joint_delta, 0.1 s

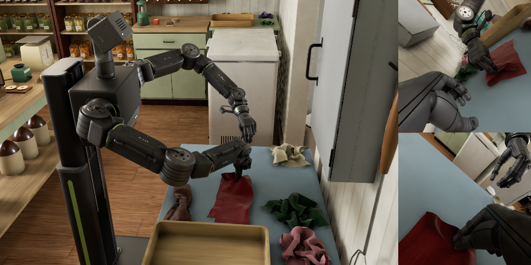R joints 71 22 -90 78 94 -47 -34, 530 24 801, -1 -1 -100, 14 99 -1, 0, tips 13 35 106, 20 39 104, 7 43 107, -9 36 47, -19 35 43. L joints 100 52 -130 89 -8 29 86, 553 194 865, 12 -29 -95, -39 87 -31, 27, tips 12 -20 104, 20 -59 105, 5 -59 105, -8 -34 56, -18 -33 50. Torso joints 677. Base. Camera 561 -1253 1675, -13 87 -47, 99 13 -3

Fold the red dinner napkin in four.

R486492498490493515492500t501519494i497495498m497489495r500500500l501499500 L500500500500500500500499t500500500i500500500m500500500r500500500l500500500
